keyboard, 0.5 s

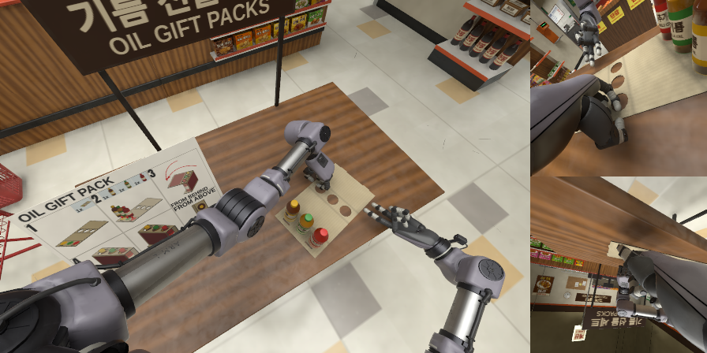R 398 595 244, -29 -50 82, -59 76 26, 0, tips 57 103 74, 30 143 98, 5 41 64, -20 145 98, -27 36 54. L 182 715 354, 0 100 0, -84 0 55, 5, tips 16 -32 108, 22 -60 110, 5 -44 74, -11 -40 66, -27 -37 60. Base. Head 30 62. Camera 713, 0 88 47, 100 0 0

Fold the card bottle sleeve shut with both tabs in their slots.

L> f1 x5 thumb 1 -10 -4 index 0 5 -4 middle 0 0 -2
